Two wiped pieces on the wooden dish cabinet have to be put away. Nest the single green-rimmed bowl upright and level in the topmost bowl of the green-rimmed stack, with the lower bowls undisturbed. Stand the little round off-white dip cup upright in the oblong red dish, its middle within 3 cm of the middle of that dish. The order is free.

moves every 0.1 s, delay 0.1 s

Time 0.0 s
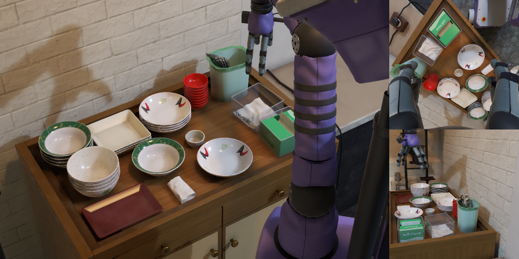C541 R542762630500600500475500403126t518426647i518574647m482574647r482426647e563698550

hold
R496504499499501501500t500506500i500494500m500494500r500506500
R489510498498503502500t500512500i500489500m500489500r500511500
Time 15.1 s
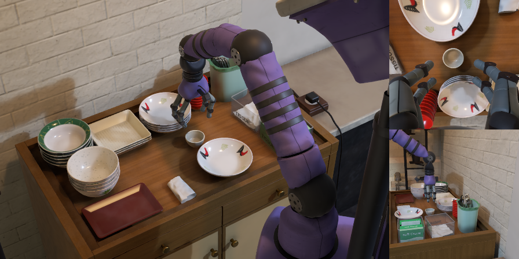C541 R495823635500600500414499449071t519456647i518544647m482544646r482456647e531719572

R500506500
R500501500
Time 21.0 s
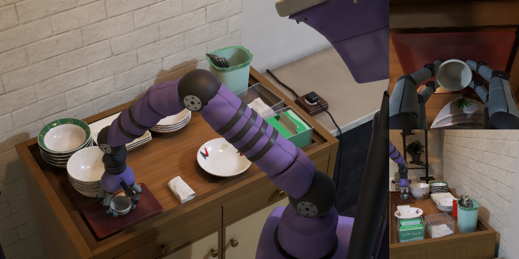C541 R442843565500600500414500449039t519472646i518528646m482527646r482473646e499725542

R502499500
hold
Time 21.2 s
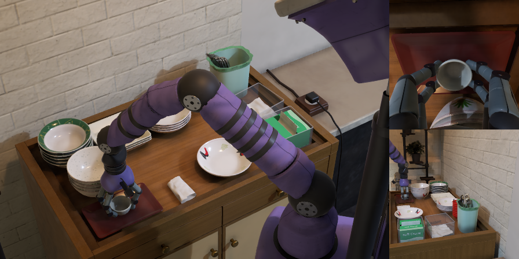C541 R442843564500600500414500449039t519473646i518528646m482527646r482473646e499725542

hold
R500499502
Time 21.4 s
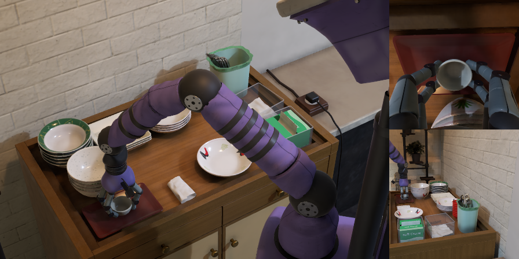C541 R442843564500600500414500449039t519473646i518528646m482527646r482473646e500725542

hold
R500500501t500501500i500498500m500499500r500501500
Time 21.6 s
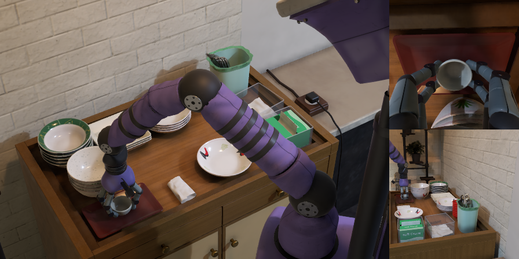C541 R442843565500600500414500449039t519473646i518528646m482527646r482473646e500725542

Rt500499500i500499500m500499500r500501500
Ri500501500m500501500r500499500
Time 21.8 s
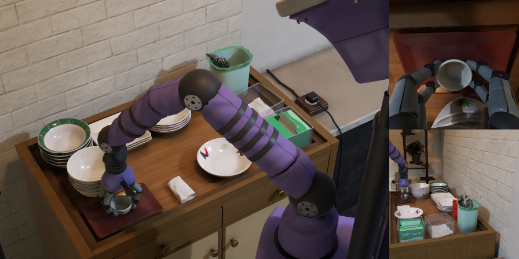C541 R442843565500600500414500449040t519472646i518528646m482528646r482473646e500725542

Rt500498500i500502500m500502500r500498500
Rt500498500i500503500m500503500r500497500
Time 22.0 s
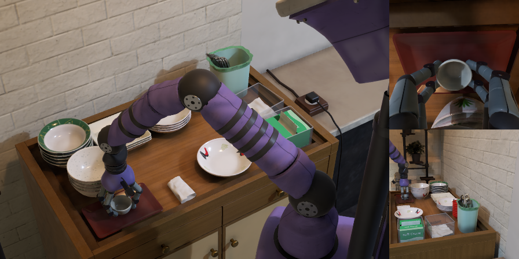C541 R442843565500600500414500449041t519471646i518529647m482528646r482472646e500725543

Rt500497500i500503500m500503500r500497500
Rt500492500i500508500m500508500r500491500
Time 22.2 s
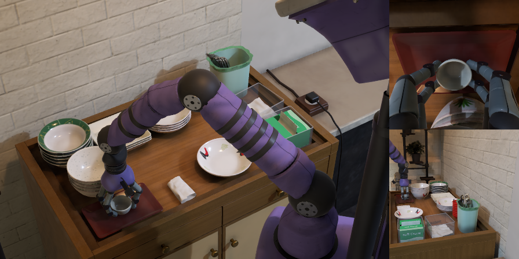C541 R442843565500600500414500449044t519470646i518530647m482530646r482471646e500725543

R500499499t500492500i500508500m500509500r500491500
Rm500507500
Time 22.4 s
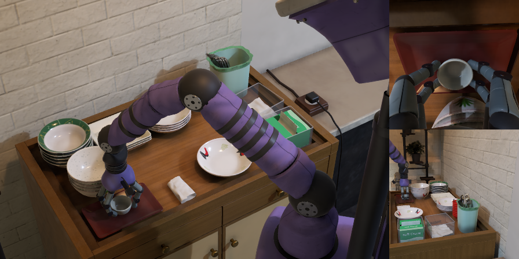C541 R442843565500600500414500450053t519465646i518535647m482534646r482466646e500725543

R500500498
Rt500499500
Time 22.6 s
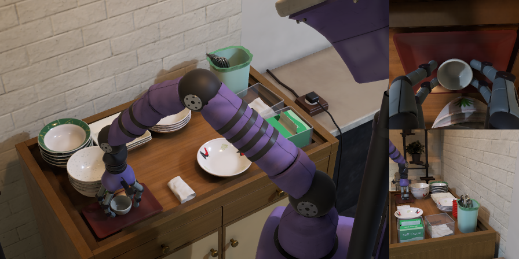C541 R442843565500600500414500449059t519462646i518538647m482538646r482462646e500725543

hold
R500494500t500494500i500505500m500505500r500495500
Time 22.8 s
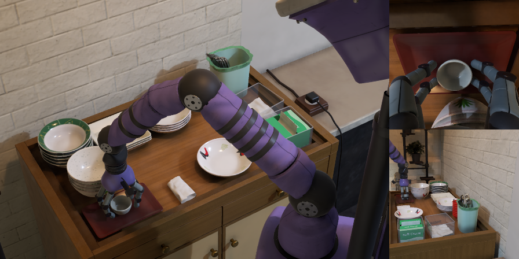C541 R442843565500600500414500449061t519462646i518538646m482539646r482461646e500725542

R500484500t500489500i500511500m500511500r500489500
R501473499t500485500i500515500m500515500r500485500e510487492
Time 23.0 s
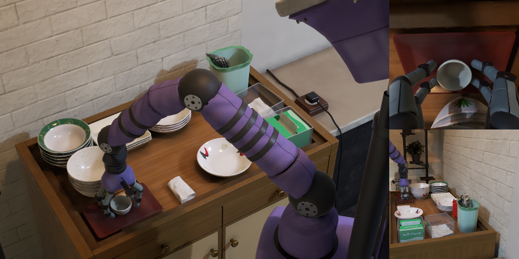C541 R442842565500600500414500449063t519460646i518540647m482540646r482460646e500724542

R502464498t500484500i500517500m500517500r500483500
R503458494t500486500i500518500m500518500r500482500
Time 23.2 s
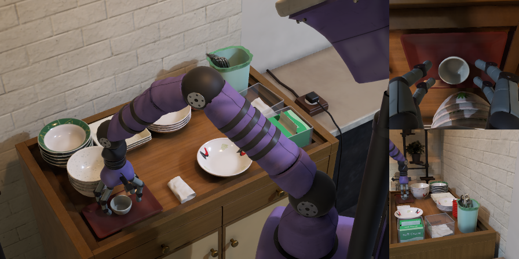C541 R442836565500600500414500449082t519451647i518548647m482549647r482452647e502721541

R505457493t500489501i500514500m500514500r500486500
R507460490t500491500
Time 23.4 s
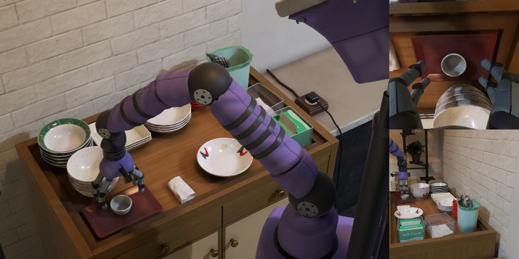C541 R442827564500600500414500449103t519440647i518560647m482560647r482440647e506717539

R507464489t500494500
R505471492
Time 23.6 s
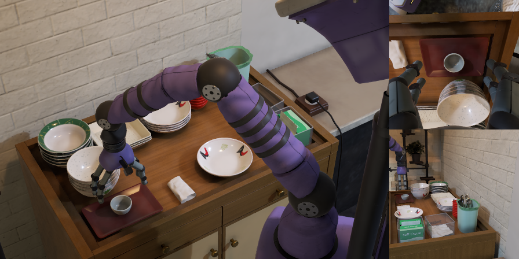C541 R444818561499600500414500449117t519434647i518567647m482567647r482433647e511712536

R503479496t499500500
R502487498
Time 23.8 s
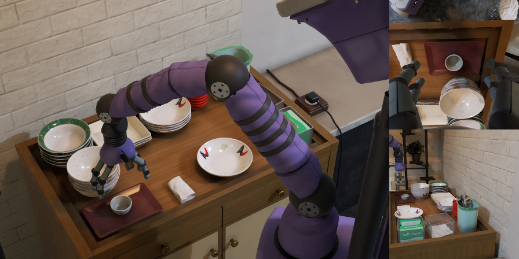C541 R445811559500600500414500449121t519431647i518568647m482568647r482432647e515710534

R501494499t500501500
hold
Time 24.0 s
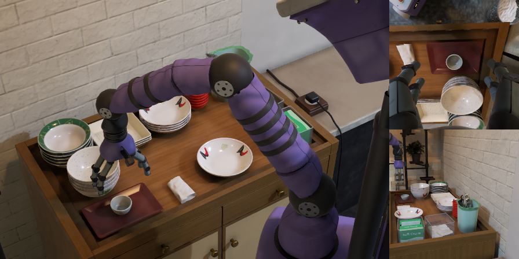C541 R446808558500600500414500449120t518432647i518568647m482568647r482432647e516708533

hold
hold
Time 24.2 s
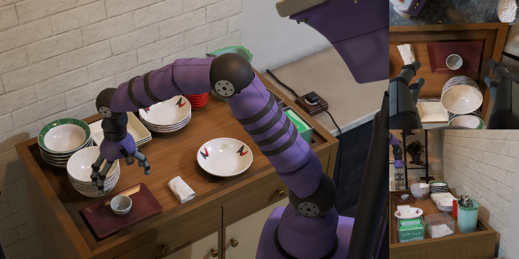C541 R446808558500600500414500449120t518432647i518568647m482568647r482432647e516708534

hold
hold
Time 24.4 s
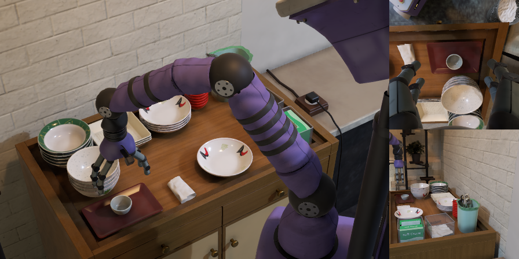C541 R446808559500600500414500449120t519432647i518568647m482568647r482432647e516708534

R500500498
R501500498
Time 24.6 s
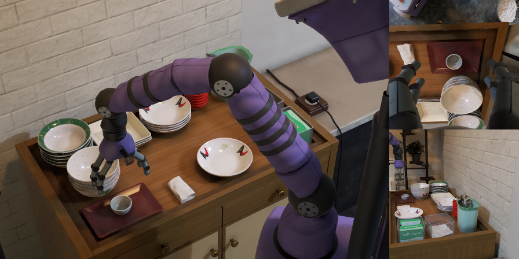C541 R445808559500600500414500449120t519432647i518568647m482568647r482432647e516708534

R500500499
R499500499
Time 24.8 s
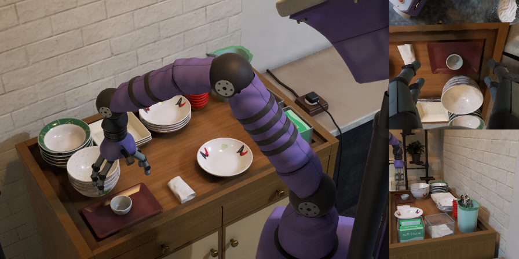C541 R446808558500600500414500450120t519432647i518568647m482568647r482432647e516708534

hold
R500500499
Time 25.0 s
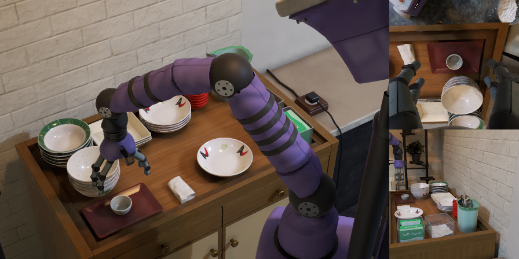C541 R446808558500600500414500449120t519432647i518568647m482568647r482432647e516708534

hold
hold
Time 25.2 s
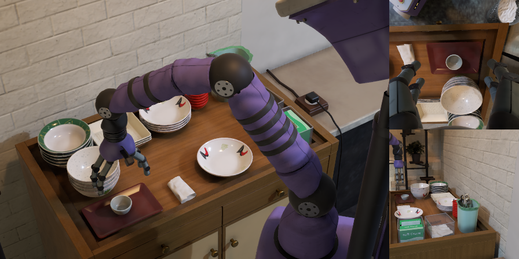C541 R446808558500600500414500449120t519432647i518568647m482568647r482432647e516708534

hold
hold
hold
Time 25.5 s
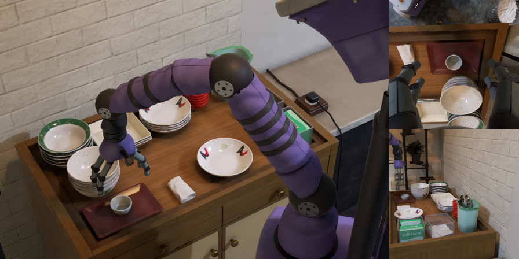C541 R445808558500600500414500449120t519432647i518568647m482568647r482432647e516708533

hold
hold
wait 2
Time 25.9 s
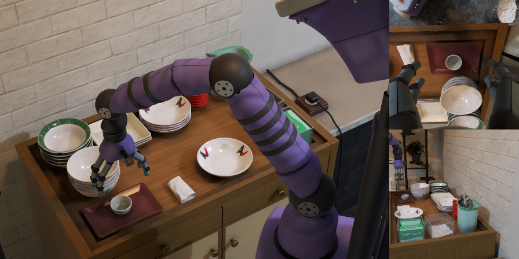C541 R445808558500600500414500449120t519432647i518568647m482568647r482432647e516708533

hold
hold
